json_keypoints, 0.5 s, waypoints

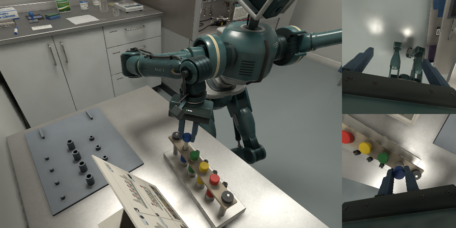R 382 -446 162, 6 -5 -100, -60 -80 1, 24. L 377 177 289, 0 0 -100, 0 -100 0, 110. Base. Camera 775 -654 606, -72 28 -63, 35 94 3
{"right": {"points": [375.1, -439.2, 281.8, 395.8, -427.9, 162.1, 369.0, -463.3, 162.4]}, "left": {"points": [376.9, 177.2, 409.2, 377.1, 112.1, 289.2, 377.0, 242.1, 289.2]}, "base": [0.0, 0.0, 0.000]}

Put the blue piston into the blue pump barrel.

{"right": {"points": [374.6, -439.8, 248.1, 388.3, -437.8, 128.4, 375.9, -454.1, 128.5]}, "left": {"points": [376.8, 177.2, 409.3, 377.0, 112.2, 289.3, 377.0, 242.2, 289.3]}, "base": [0.0, 0.1, 0.000]}
